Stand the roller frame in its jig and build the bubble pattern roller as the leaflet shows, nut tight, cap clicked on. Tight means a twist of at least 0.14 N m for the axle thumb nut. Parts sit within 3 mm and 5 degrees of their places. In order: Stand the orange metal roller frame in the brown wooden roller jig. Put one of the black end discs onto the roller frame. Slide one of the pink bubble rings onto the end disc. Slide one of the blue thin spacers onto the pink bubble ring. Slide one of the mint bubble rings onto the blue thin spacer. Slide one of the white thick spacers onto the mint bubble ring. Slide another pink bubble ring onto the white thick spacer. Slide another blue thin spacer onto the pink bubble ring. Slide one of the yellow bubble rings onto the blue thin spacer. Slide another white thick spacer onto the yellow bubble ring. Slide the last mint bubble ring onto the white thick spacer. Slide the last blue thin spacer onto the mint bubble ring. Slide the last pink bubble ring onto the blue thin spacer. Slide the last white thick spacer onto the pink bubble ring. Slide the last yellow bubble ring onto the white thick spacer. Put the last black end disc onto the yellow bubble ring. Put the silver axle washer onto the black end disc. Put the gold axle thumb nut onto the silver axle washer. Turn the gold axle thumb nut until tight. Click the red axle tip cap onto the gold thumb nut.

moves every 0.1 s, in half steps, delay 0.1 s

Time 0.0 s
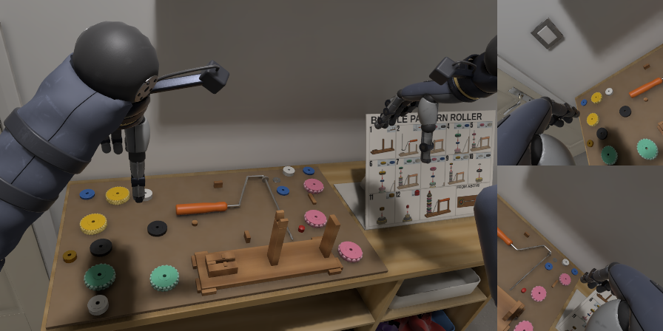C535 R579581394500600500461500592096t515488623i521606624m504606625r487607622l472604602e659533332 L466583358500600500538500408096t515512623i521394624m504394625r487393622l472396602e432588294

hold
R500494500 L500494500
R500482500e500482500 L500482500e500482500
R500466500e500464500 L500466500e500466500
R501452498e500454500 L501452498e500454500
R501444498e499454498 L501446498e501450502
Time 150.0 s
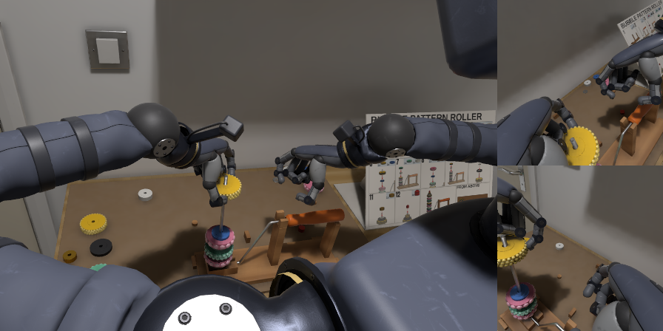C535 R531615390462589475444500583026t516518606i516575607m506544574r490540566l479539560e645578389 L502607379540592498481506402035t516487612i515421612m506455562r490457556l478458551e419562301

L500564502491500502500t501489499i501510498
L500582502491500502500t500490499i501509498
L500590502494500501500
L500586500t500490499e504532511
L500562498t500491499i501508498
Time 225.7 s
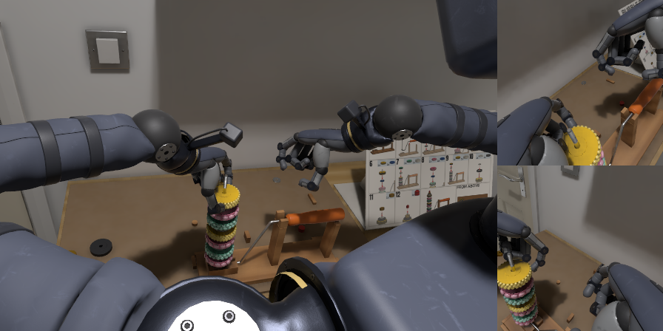C535 R531607390463589475444500583026t516518606i516576608m506543574r490540566l479539560e644575390 L501612379538592493481500402035t516487612i515420612m506455563r490457556l478458551e420557304

hold
Lt500496499i500504499
L500500500t500499500i500501500
Lt500501503i500499503
Lt500502504i500498505
Lt500503507i500497507
Lt500503507i500495508m500501503r500501502l500501501
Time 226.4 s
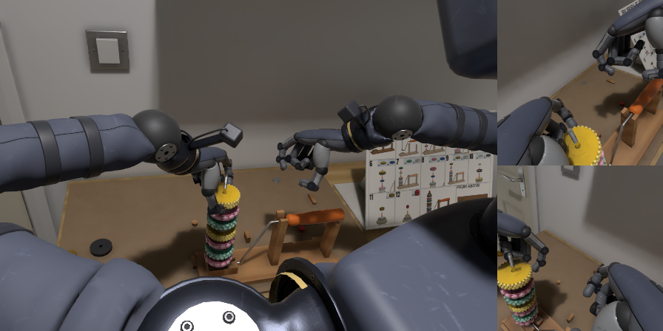C535 R531607390463589475444500583026t516518606i516576608m506543574r490540566l479539560e644575390 L501612379538592493481501402038t516489615i515418615m506455563r490457556l478458551e420557304

Lt499503504i500496505m500501507r500503503l501503503
Lt499502501m500502507r500502506l501502505
Lm500500506r500501504
Lt500501500m500500505r500500503l500500502
L494494501r500500502l500500502
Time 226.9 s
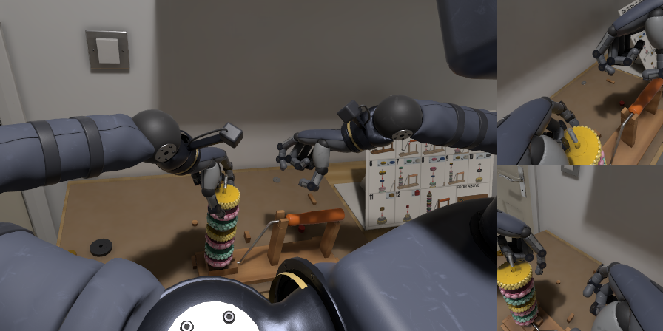C535 R531607390463589475444500583026t516518606i516576608m506543574r490540566l479539560e643575390 L501612379538592493481501402044t515493621i515412622m506457570r490460561l479461556e420557304

L481486504r500500502e500490490
L460472508r500500502
L434458513r500500502l501500502
L415472516r500500502
L407510516498502498500r500500502
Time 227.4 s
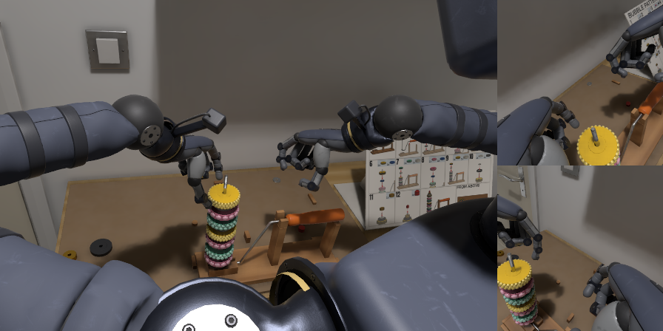C535 R531607390463589475444500583026t516518606i516576608m506543574r490540566l479539560e644575390 L493607381538592493481501402045t515494621i515412622m506457574r490460564l479461558e419555298

L407548516496504497500l500500501
L413566517499504496500
L418574514e498528491
L418576512500502498500
L420574514500504498500
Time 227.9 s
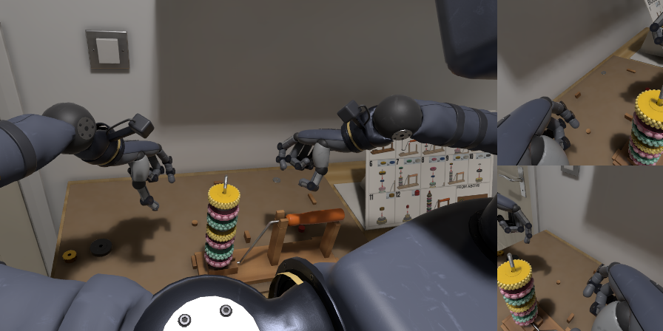C535 R531607390463589475444500583026t516518606i516576608m506543574r490540566l479539560e644575390 L469618385540591491479500402045t515494621i515412622m506457574r490460566l479461560e417563292

L420576514498504498500
L418576514498504498500
L418576514
L420574514500502498500
L420574514500502498500
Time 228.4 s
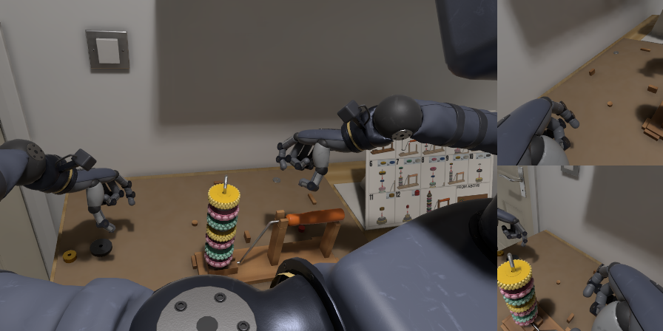C535 R531607390463589475444500583026t516518606i516576608m506543574r490540566l479539560e643575390 L448638389542590489476500403045t515494621i515412622m506457574r490460566l479461560e418573295

L428566512500502498500e514536540
L445550509500502498500
L468530506500502500500
L487512502
L498500500
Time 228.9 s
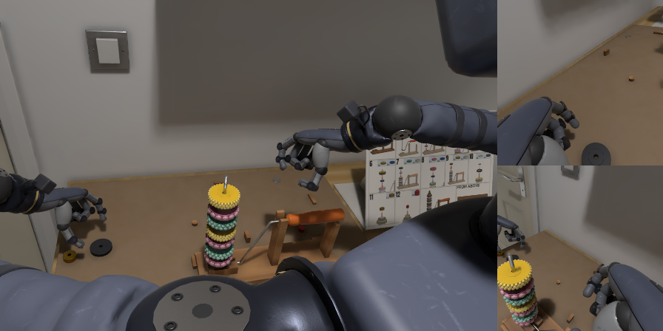C535 R531607390463589475444500583026t516518606i516576608m506543574r490540566l479539560e643575390 L432653391545589488474500403045t515494621i515412622m506457574r490460566l479461560e421582304

hold
hold
L509520498t500496494i500505492
L519540496t500495491
L526550493i500504493
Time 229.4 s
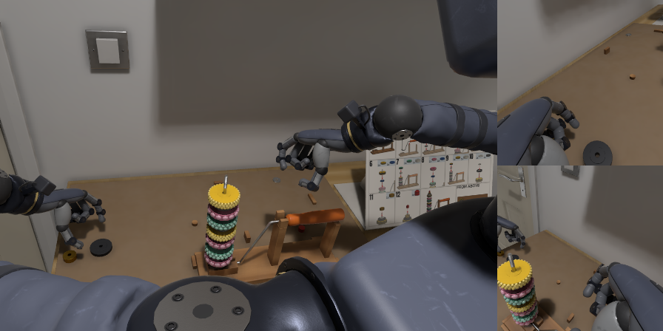C535 R531607390463589475444500583026t516518606i516576608m506543574r490540566l479539560e644575390 L432654391544589488474500403042t515493620i515415620m506457574r490460566l479461560e421583304

L524546495t499498500i500501500
L517536495t500495500i501505499m500500498r500500498l500500498
L511522496t500499498i500500498m500500501r500500501l501500500
L504510499m500500501r500500501l500500501
Lr500500501l500500501
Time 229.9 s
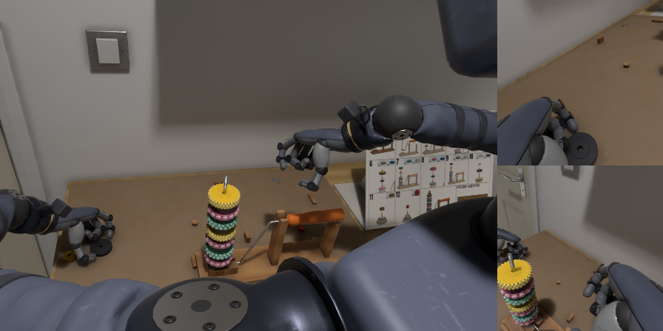C535 R531607390463589475444500583026t516518606i516576608m506543574r490540566l479539560e644575390 L437665390544589488474500403033t516486613i515421613m506457573r490460565l479461559e422587304

Lt499501499
Lt499501499
Lt500497496i501504496
L502506498t501495496
L502508498i501504497
Lt501495499i501503499
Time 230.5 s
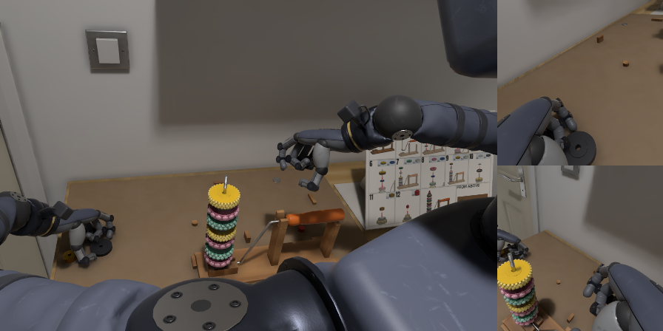C535 R531607390463589475444500583026t516518606i516576608m506543574r490540566l479539560e644575390 L437666390544589488474500403030t516485608i516423609m506457574r490460566l479461560e423588305

Lt501495500i501505500
Li500505500
L500498500t500499499i500502499
L500484500t499496498i500504498m500500498r500500498l500499498
L500466500t500492498i501508497m500500497r500500497l501500497e491474492
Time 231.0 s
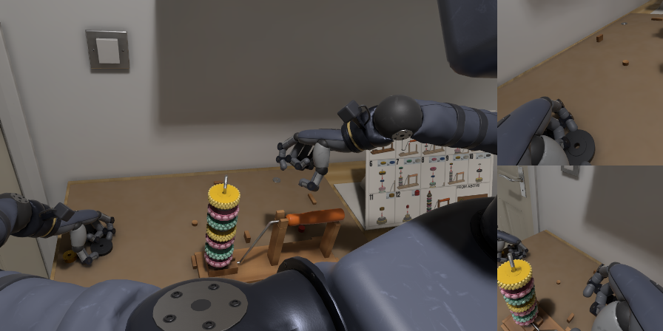C535 R531607390463589475444500583026t516518606i516576608m506543574r490540566l479539560e644575390 L437666390544589488474500403025t517481607i516426608m506457574r490460566l479461560e423588305

L506442499m500500497r500500497l501499497
L515428497t501491499i501509498m500500497r500500497l501499497
L532420494500498500500t501491498m500500497r500500497
L549420491m500500497r500500497l500500498
L561422490500498500500m500500497r500500497l500500498e488454469
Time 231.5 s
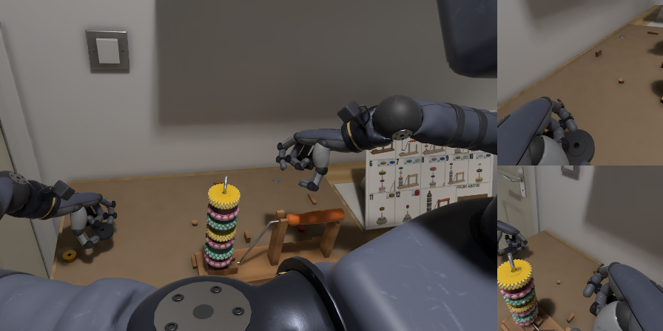C535 R531607390463589475444500583026t516518606i516576608m506543574r490540566l479539560e644575390 L441651389544589488474500403024t516480607i516426607m506456570r490460562l479460555e419579299

L565424491500498500500e491452476
L567424489500498500500m500500497r500499497l500499498
L567424489498498500500
L567424489498498500500m500500497l500499498
L567424489500496498500m500499498r500499499
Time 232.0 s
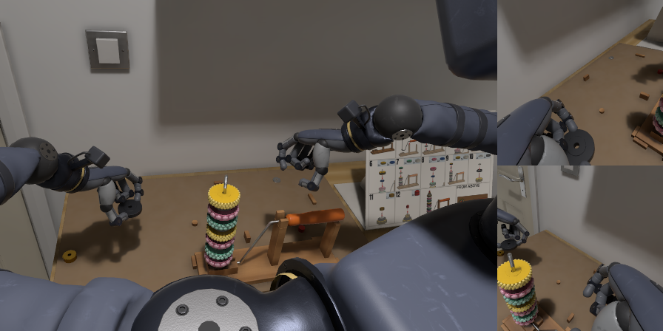C535 R531607390463589475444500583026t516518606i516576608m506543574r490540566l479539560e643575390 L458631387544589489477500403024t516480607i516426608m506456565r490459558l479459552e417568293

L567424489
L567424489500498500500
L567424491498498500500m500499499r499499499e503464507
L567424491e504462511
L569428489500498500500
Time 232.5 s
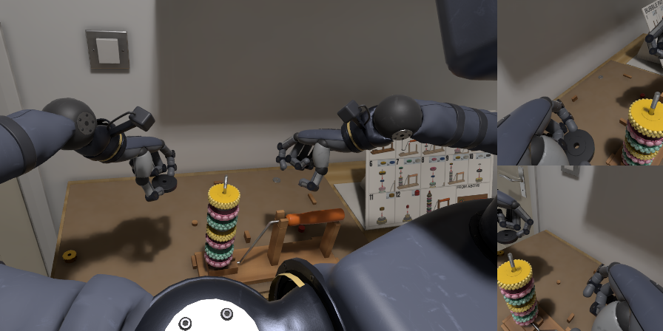C535 R531607390463589475444500583026t516518606i516576608m506543574r490540566l479539560e643575390 L476611384544589491479500402025t516480607i516426608m506455563r490458557l478459551e417560292

L570434487500498500500
L562460488
L547486491
L525500495
L508500500
